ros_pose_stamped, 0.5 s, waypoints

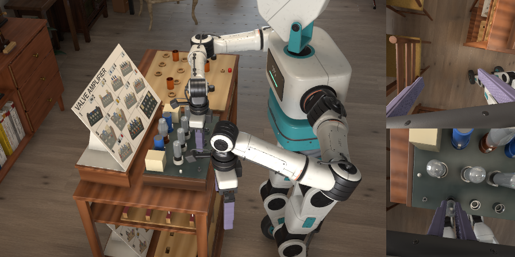R 415 42 115, 0 0 -100, -30 -95 0, 19. L 400 441 248, 0 0 -100, 0 -100 0, 128. Base. Camera 546 1246 1233, -7 -76 -65, -99 12 -4
right_pose: {position: {x: 0.4152, y: 0.0421, z: 0.1147}, orientation: {x: -0.988, y: 0.152, z: 0.000, w: 0.001}}
right_gripper: {position: 0.0191}
left_pose: {position: {x: 0.3997, y: 0.4408, z: 0.2480}, orientation: {x: 1.000, y: 0.001, z: 0.000, w: 0.000}}
left_gripper: {position: 0.1280}
base: {forward: 0.0000, left: 0.0000, turn_left: 0.000}

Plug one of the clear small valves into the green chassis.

right_pose: {position: {x: 0.4144, y: 0.0423, z: 0.1003}, orientation: {x: -0.988, y: 0.152, z: -0.001, w: 0.001}}
right_gripper: {position: 0.0003}
left_pose: {position: {x: 0.3997, y: 0.4409, z: 0.2479}, orientation: {x: 1.000, y: 0.001, z: 0.000, w: 0.001}}
